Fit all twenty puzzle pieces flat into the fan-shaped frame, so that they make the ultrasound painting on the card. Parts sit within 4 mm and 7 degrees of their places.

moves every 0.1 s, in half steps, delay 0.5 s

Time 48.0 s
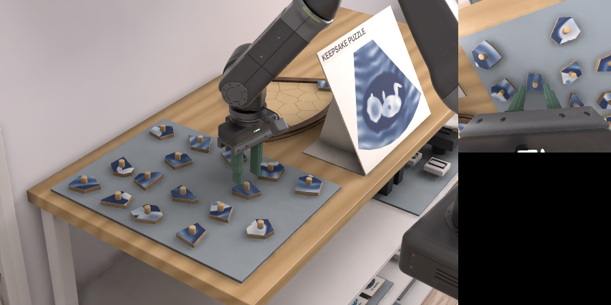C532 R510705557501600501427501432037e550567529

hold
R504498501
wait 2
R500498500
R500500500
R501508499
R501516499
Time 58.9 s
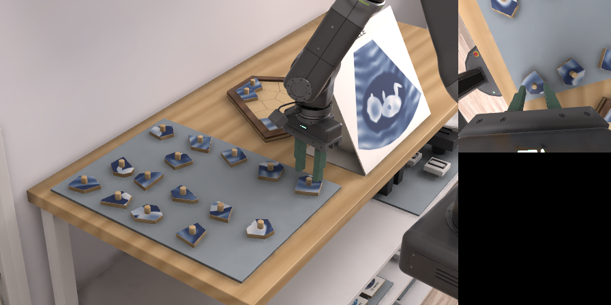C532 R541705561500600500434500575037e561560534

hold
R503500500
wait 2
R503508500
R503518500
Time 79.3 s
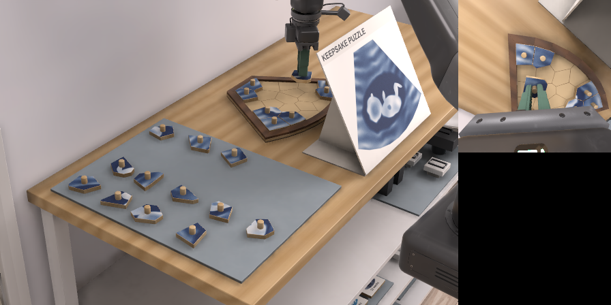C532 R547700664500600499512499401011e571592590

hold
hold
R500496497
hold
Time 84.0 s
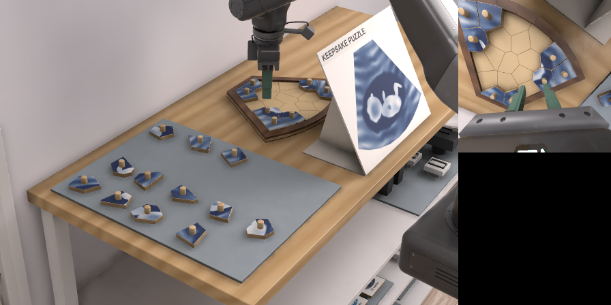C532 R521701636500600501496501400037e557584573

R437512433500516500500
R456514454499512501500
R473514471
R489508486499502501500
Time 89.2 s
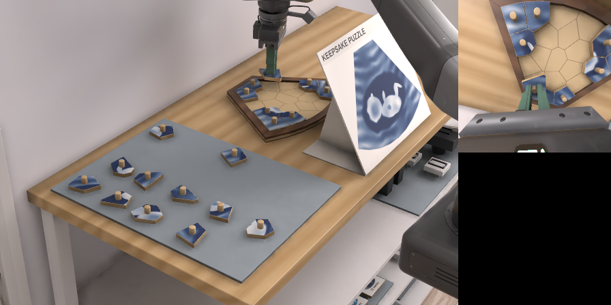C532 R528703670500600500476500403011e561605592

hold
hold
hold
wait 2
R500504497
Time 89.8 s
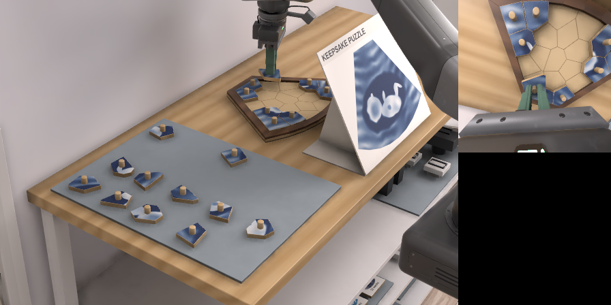C532 R527703669500600500476500403011e561605592

R500514497
R500518497
R500518497
R500516497
R501514499
R499508501
R496504501
R496502501
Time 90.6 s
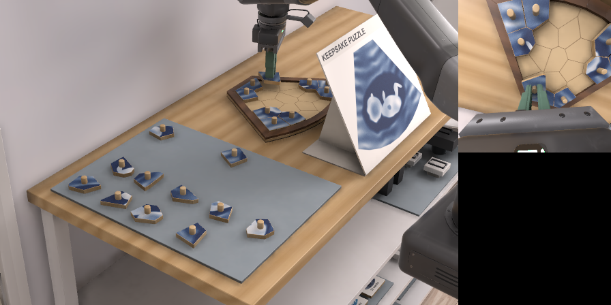C532 R527706669500600500476500403011e560607592

R499502499
R500502500
hold
hold
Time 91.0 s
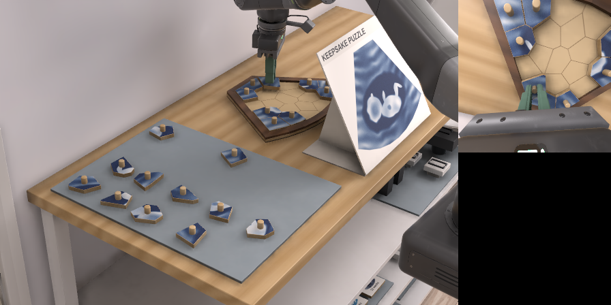C532 R527709670500600500476500403011e560608593

R500500500500500500512
hold
hold
R501500499
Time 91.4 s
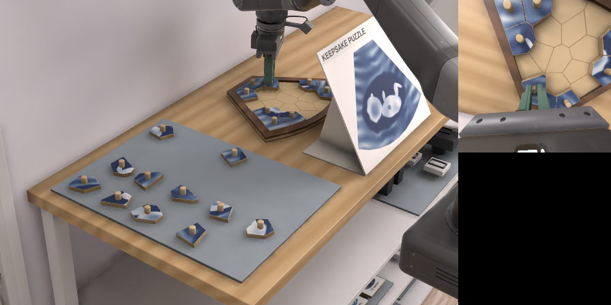C532 R527709670500600500477500403011e559609593

hold
hold
R500498497
hold
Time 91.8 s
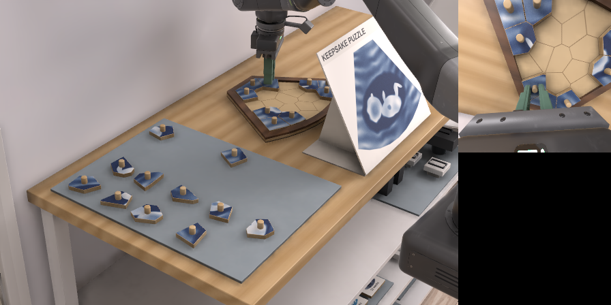C532 R527709670500600500477500403023e559610593

hold
R500486497
R501474496
R498468487
R494470475501502501514
R487474451501504501500
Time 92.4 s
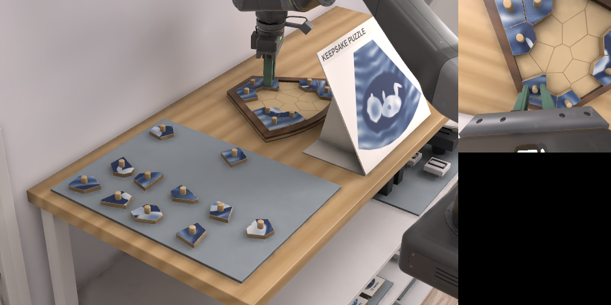C532 R527709670500600500477500403023e559610593

R482478429500506500500
R475484408499508499500
R472490394500510500500
R471494387500510500500
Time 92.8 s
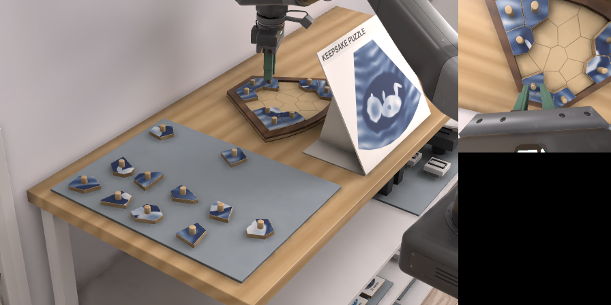C532 R526705668500600500476500403023e560607592

R472496386500510500500
R469498386500510500500
R471498387500510500500
R471498387499510499500
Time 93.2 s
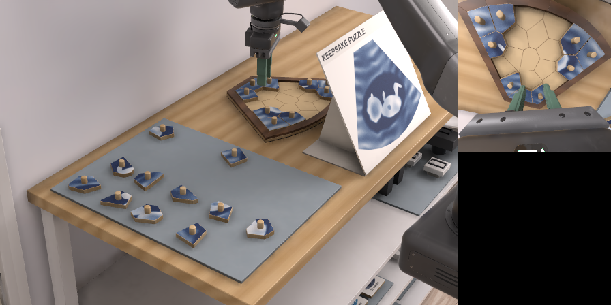C532 R522701652500600500472500404037e558595584

R471498387497510500500
R471502387499510501500
R472504388500510500500
R475508400500510500500
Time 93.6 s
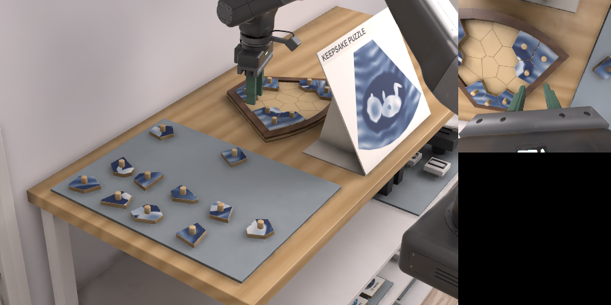C532 R515701628500600501464501407037e555583570

R481512417499508501500
R487514442499506501500
R493514465
R497508483
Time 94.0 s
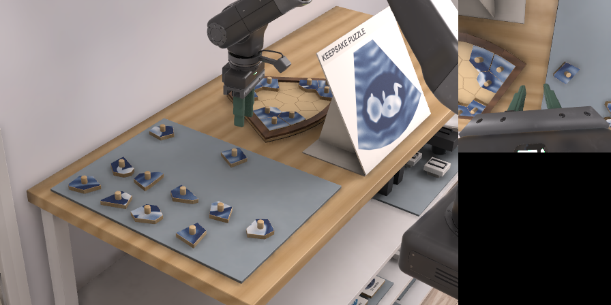C532 R509701604500600500457500410037e552576557

R500502494
hold
hold
hold
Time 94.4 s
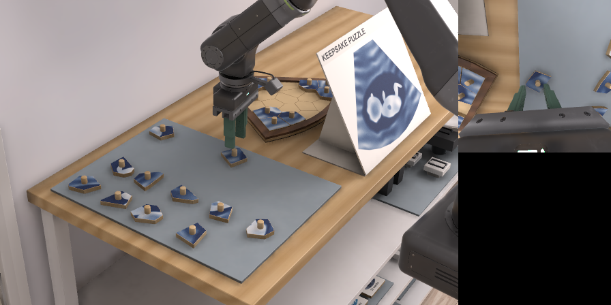C532 R505704588500600501452500412037e548574547

hold
R504500501
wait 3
R500508500
R500516500
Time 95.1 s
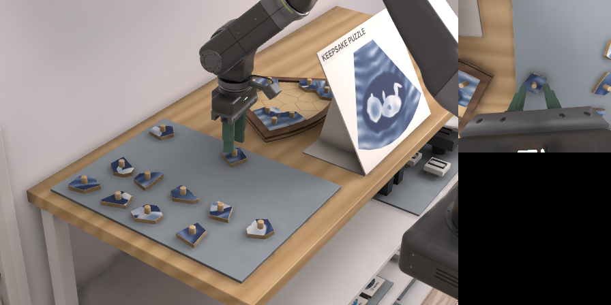C532 R504705587500600500452500412037e547575546

R503520500
R503518500500502500463
R503512500
R501504499500500500500
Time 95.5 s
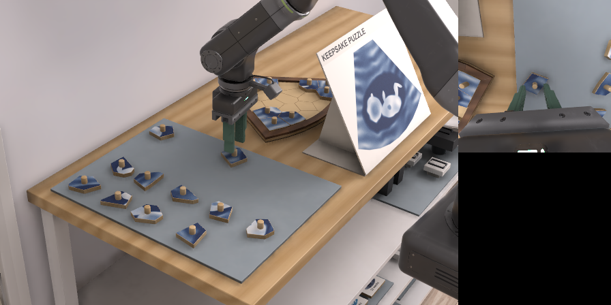C532 R505705587500600500452500412037e547575546

R501500499
hold
hold
hold
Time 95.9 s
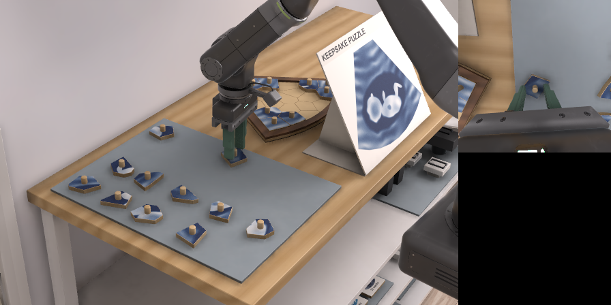C532 R505709587500600500452500412037e545577548

hold
R501486499
R501474501
R504462510
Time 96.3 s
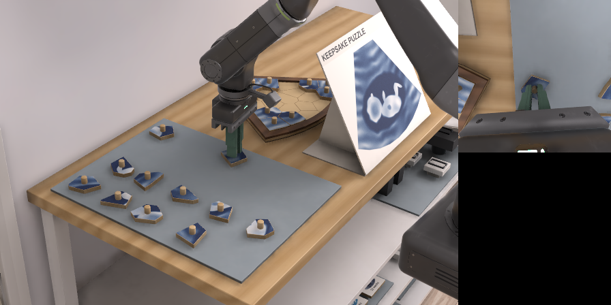C532 R505710587500600500452500412011e545577548

R509460523
R513464544500502500500
R516470564
R522480586500502500500
R525488600500502500500
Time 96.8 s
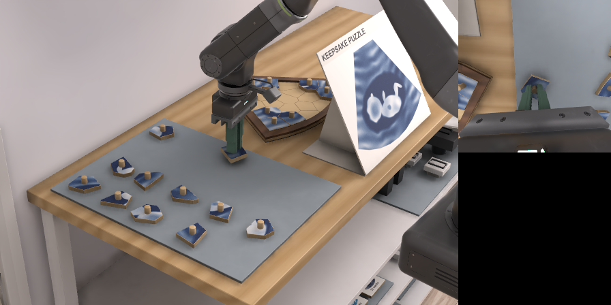C532 R505706588500600500452500412011e546576547

R526494607500504500500
R526498607
R526502607503504500500
R526504604
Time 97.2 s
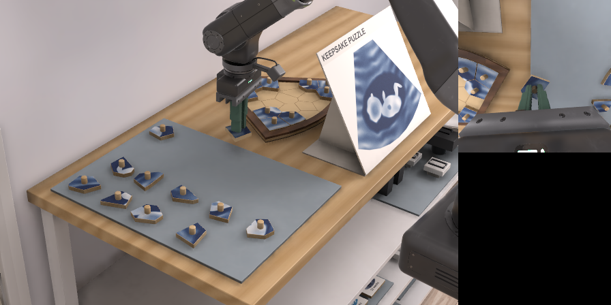C532 R507699599500600500451500413011e551574550

R525508592500502500500
R520512576500502500500
R512514554
R507512532
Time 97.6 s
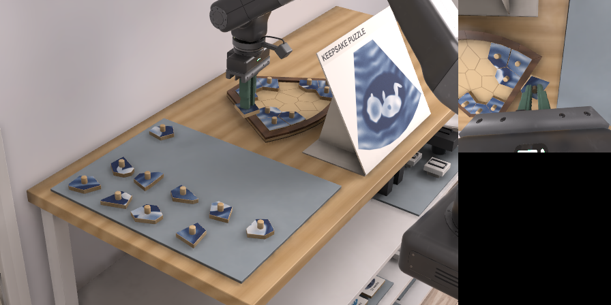C532 R513699622500600499449499414011e554579563

R506508514
hold
R500498497
hold
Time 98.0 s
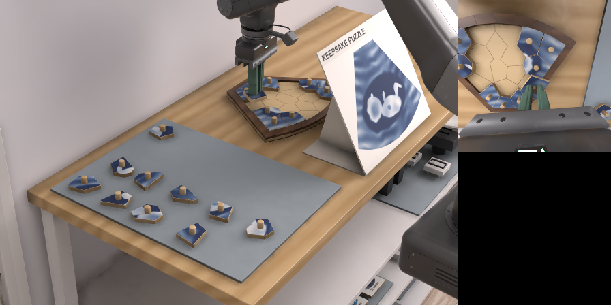C532 R517701641500600499447500415011e555587575

hold
hold
hold
hold
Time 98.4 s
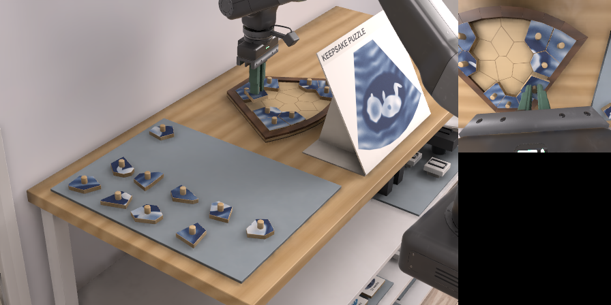C532 R518703644500600500447500415011e556591578

R500498497
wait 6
R501506499500502500500
R501514499
R501518499
R501518499
R500516497
R500514497
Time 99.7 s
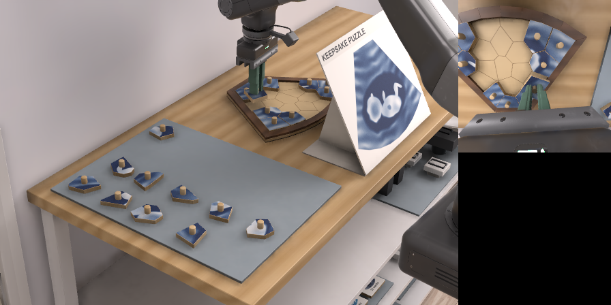C532 R518703643500600500447500415011e555590577

R500508494
R500504494
R499502496
R500504497
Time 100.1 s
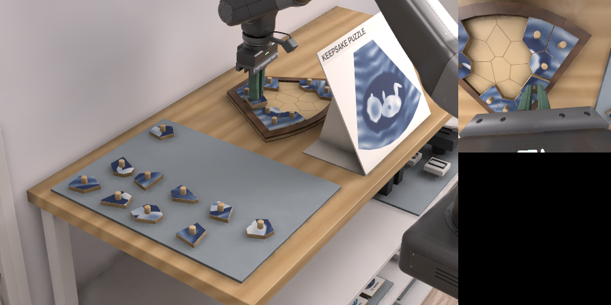C532 R518707643500600500447500415011e555592578

hold
hold
hold
R501498499500500500512
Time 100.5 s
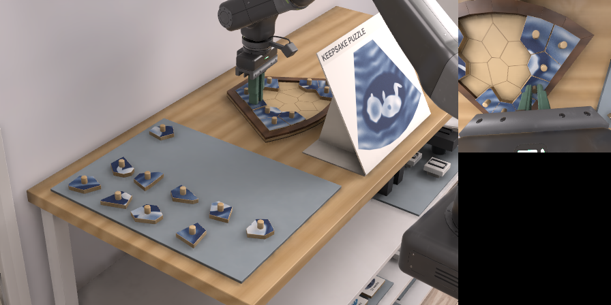C532 R518709643500600500447500415011e554593579

hold
hold
hold
hold
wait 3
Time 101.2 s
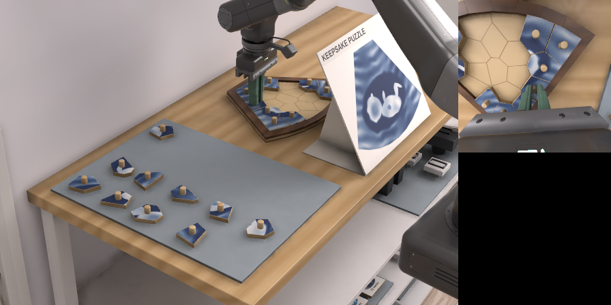C532 R518709643500600500447500415011e554594579

R499488499
R499476496
R496470487
R491470475500500500514
R480474449
R470478422
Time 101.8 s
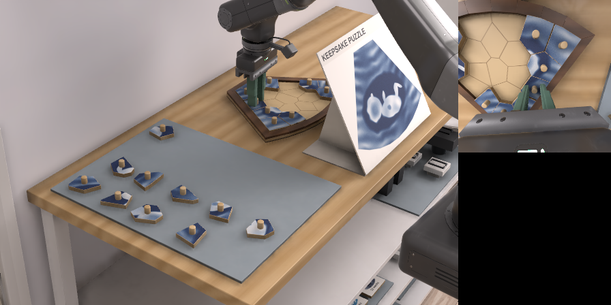C532 R518709643500600500447500415023e554594579

R458486397
R452492383
R450496377500502500500
R451498376
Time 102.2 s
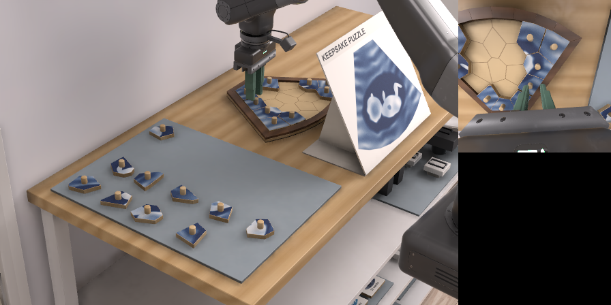C532 R516703639500600500447500415023e554590576

R450498375
R451498376
R451498376
R450498377
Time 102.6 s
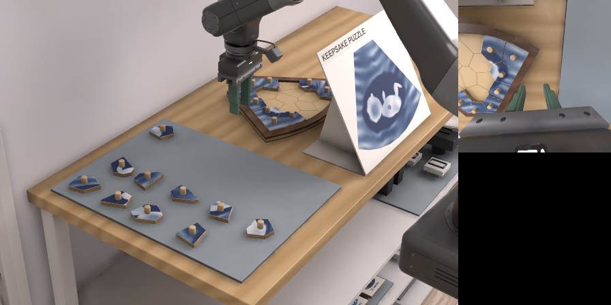C532 R507701617500600500447500415037e551582564

R450500377499502501500
R452504380
R458510391
R465512410
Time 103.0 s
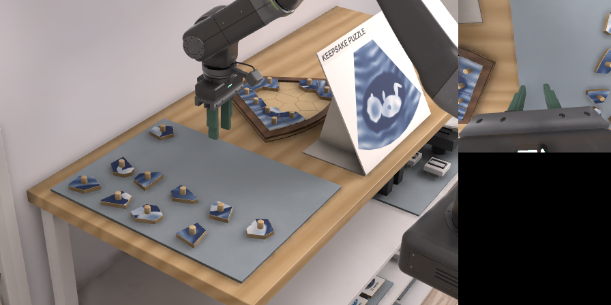C532 R496701590501600500446501416037e546577548

R475514437
R484514462
R494508483
hold
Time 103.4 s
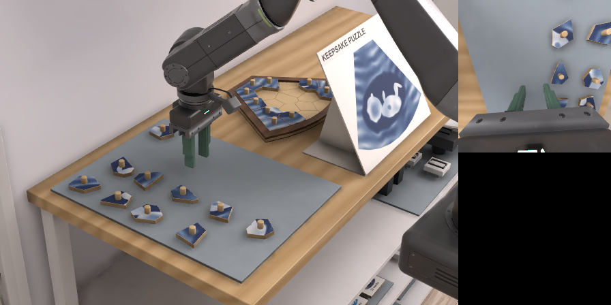C532 R485701564500600500445500416037e541576533

hold
hold
hold
hold
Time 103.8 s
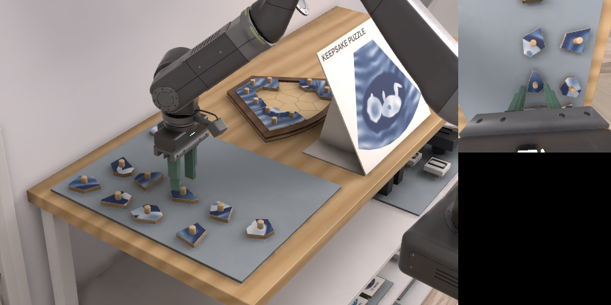C532 R480705552500600500445500416037e537578525

hold
R503500503
hold
R503498500
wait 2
R501508501
R503518503
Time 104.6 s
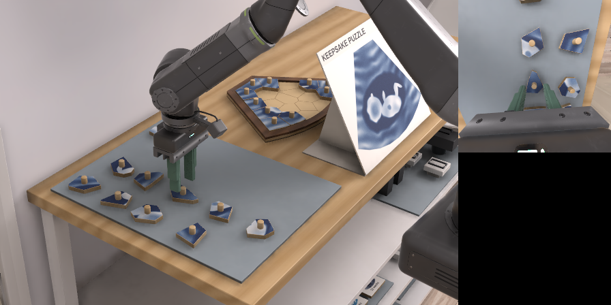C532 R480705552500600500445500416037e536578525

R503520500
R503516500500502500463
R503510500
hold
R503500500
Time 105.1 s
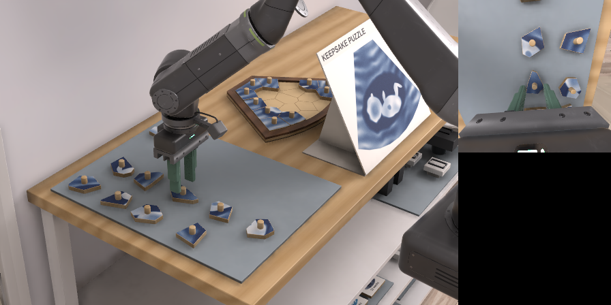C532 R480707552500600500445500416037e535579526

hold
hold
hold
hold
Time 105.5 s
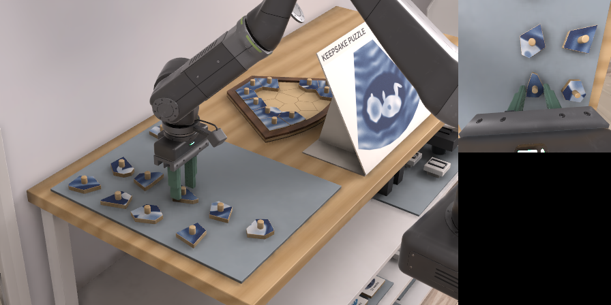C532 R480710552500600500445500417033e534581526

R503486500
R501474501
R506462511500502500500
R512460525500506500500
R522462549500514500500
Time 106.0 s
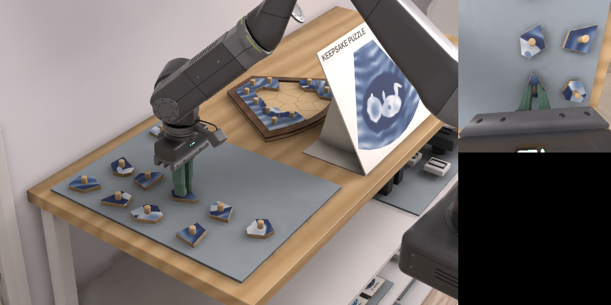C532 R480710552500600500444500417011e534581526

R533470575500520500500
R543480599500528500500
R550488611500532500500
R556494617503534500500
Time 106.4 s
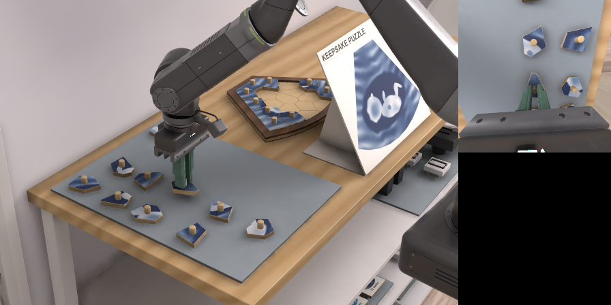C532 R480704554500600500444500417011e536578526

R560496615503534500500
R566498613500536500500
R570498611500536500500
R577498607501534499500
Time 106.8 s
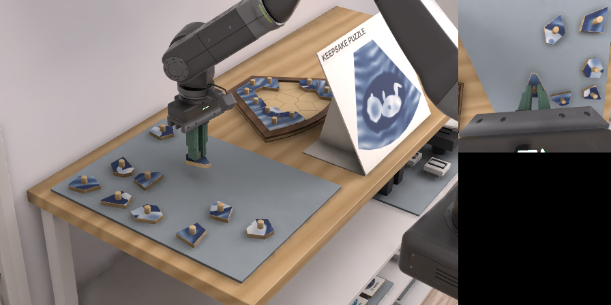C532 R488699571500600499430500428011e542575534

R581498600501534499500
R587500594500534500500
R594500590501534501500
R598498585503536500500
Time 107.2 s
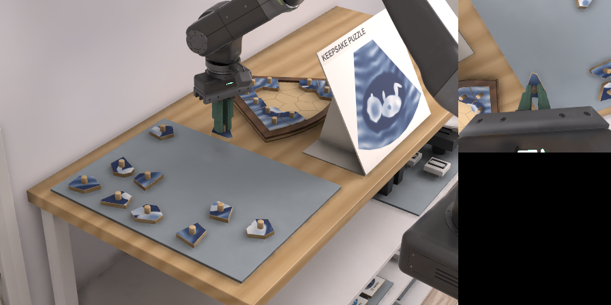C532 R500698596500600499414500449011e548575548

R602498581501536499500
R604500577501534499500
R604504571500532500500
R594508561500530500500
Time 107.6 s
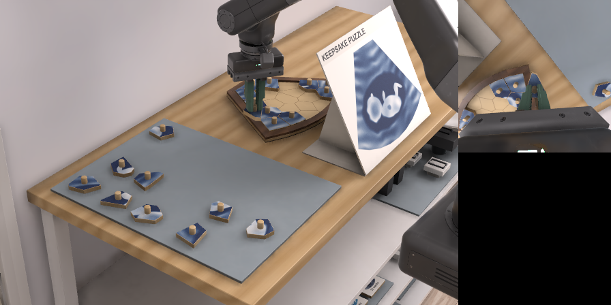C532 R518699618500600499404500472011e555576561

R580512550501526499500
R555514535501518499500
R536514521501510499500
R517508508500506500500
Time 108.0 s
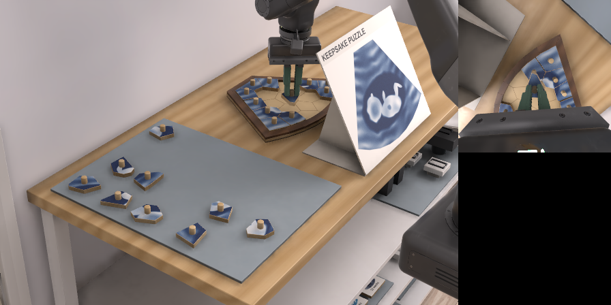C532 R540699635500600500400500498011e566576572

R506500500500502500500
hold
hold
hold
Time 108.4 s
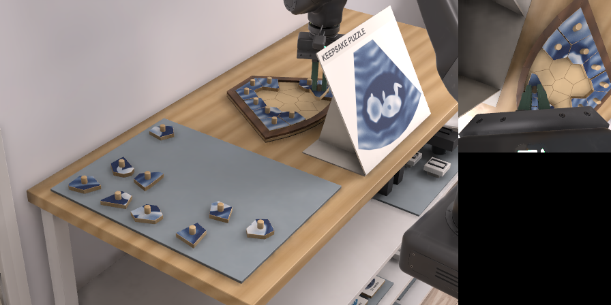C532 R555702645500600500401500515011e574579580

hold
hold
R499498496
hold
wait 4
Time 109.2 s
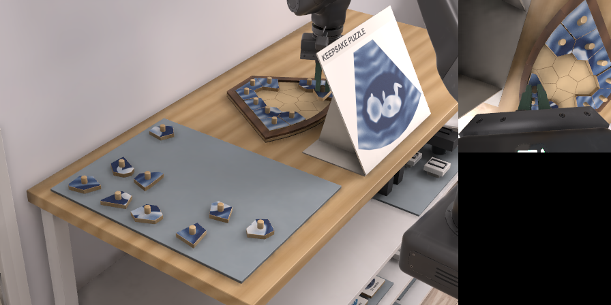C532 R557702646500600500401500516011e575580581

hold
R500506497
R500514497
R499518499
R499518499
R500516497
R501512499
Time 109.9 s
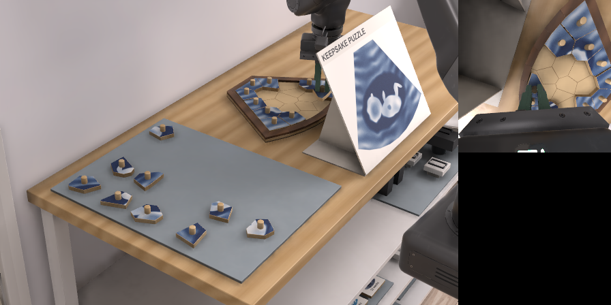C532 R556702646500600500401500516011e575580581

R504508499
R506506500
R506504500
R503502500
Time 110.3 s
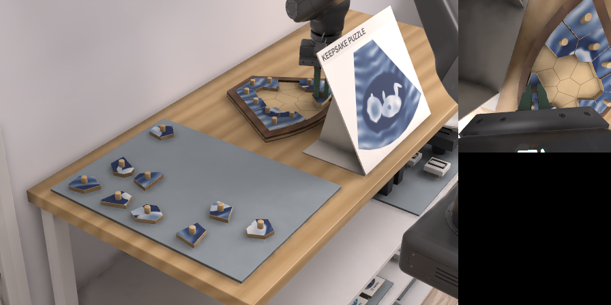C532 R556707646500600500401500516011e574582583

R501502499
hold
hold
R500498497500500500512
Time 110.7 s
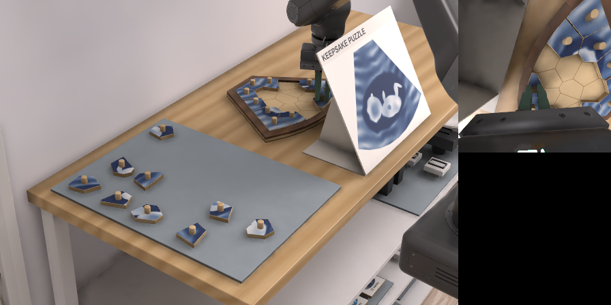C532 R557709646500600500401500516011e574583584

hold
hold
hold
hold
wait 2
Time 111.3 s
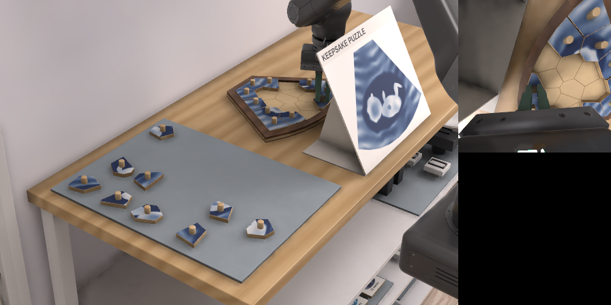C532 R557709646500600500401500516011e574583584

hold
R501488499
R500476497
R490470490
R479470479500500500514
R459474462500498500500
R440478447
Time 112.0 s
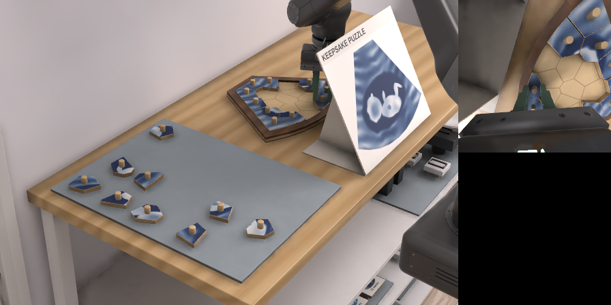C532 R557709646500600500401500516023e574583584

R419486431500498500500
R406492419500496500500
R400496413
R400496413500496500500
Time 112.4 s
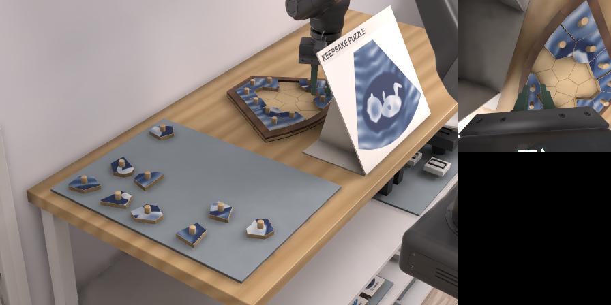C532 R554703643500600500401500516023e573579579

R400498413
R400498413500496500500
R400500413
R400500413499496501500
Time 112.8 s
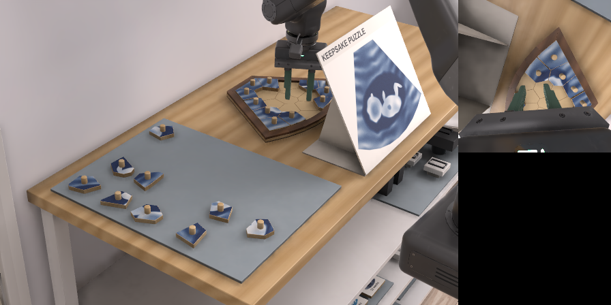C532 R539701631500600500401500514037e566576571

R400498416
R400498416500496503500
R400498416
R402500415500496500500
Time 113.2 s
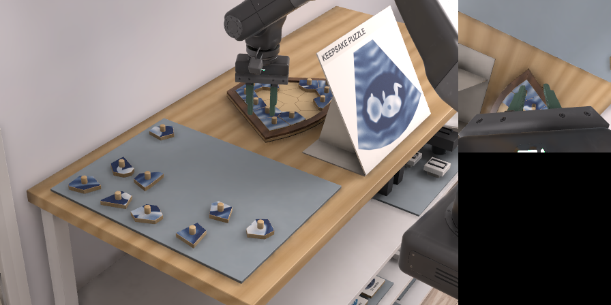C532 R517701612501600500401501511037e555576560

R402500415
R403504416499496501500
R415508427
R429512438499498501500
